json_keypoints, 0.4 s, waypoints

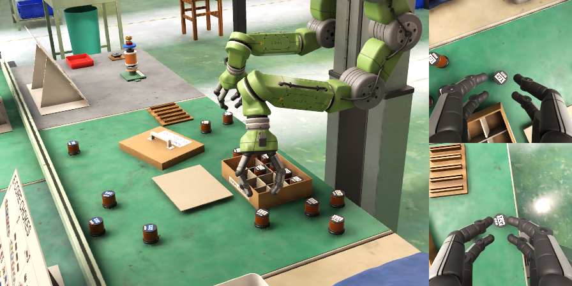R 219 -315 91, -4 -43 -90, -100 9 0, 23, tips 18 -20 147, 18 19 146, -18 20 147, -18 -20 147. L 423 265 91, 18 40 -90, 92 -40 0, 44, tips 18 30 147, 18 -30 147, -18 -29 147, -18 29 147. Base. Camera 999 1290 779, -37 -83 -43, -90 43 -5
{"right": {"points": [223.5, -263.1, 199.7, 240.3, -316.7, 91.5, 197.5, -312.9, 91.5], "thumb": [18.4, -19.7, 146.7], "index": [18.4, 19.3, 146.2], "middle": [-18.4, 20.2, 147.0], "ring": [-18.4, -19.6, 146.9]}, "left": {"points": [402.0, 217.0, 198.8, 452.4, 252.2, 90.9, 394.0, 277.6, 90.7], "thumb": [18.1, 29.8, 146.7], "index": [18.4, -29.9, 146.9], "middle": [-18.4, -29.3, 146.7], "ring": [-18.4, 29.4, 146.9]}, "base": [0.0, 0.0, 0.000]}

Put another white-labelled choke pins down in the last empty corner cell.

{"right": {"points": [223.4, -262.9, 199.4, 240.0, -316.8, 91.3, 197.4, -312.9, 91.3], "thumb": [18.4, -19.4, 146.5], "index": [18.4, 19.0, 146.3], "middle": [-18.4, 20.1, 147.1], "ring": [-18.4, -18.7, 146.1]}, "left": {"points": [402.8, 215.7, 142.0, 453.2, 251.0, 34.1, 394.9, 276.3, 33.9], "thumb": [18.1, 29.7, 146.7], "index": [18.4, -30.1, 146.9], "middle": [-18.4, -29.1, 146.7], "ring": [-18.4, 29.6, 146.9]}}
